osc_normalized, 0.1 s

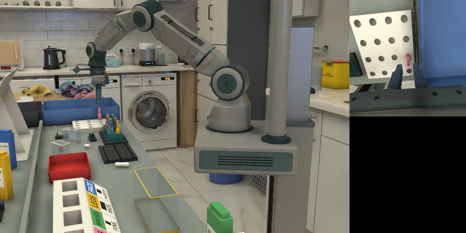R 617 -288 101, 0 -1 -100, 40 -92 1, 22. Base. Camera 110 1258 381, 11 -97 -21, -99 -11 -1

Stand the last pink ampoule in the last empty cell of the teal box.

[0.001, 0.000, -0.039, 0.000, 0.000, 0.000, 0.61, 0.000, 0.000, 0.000]
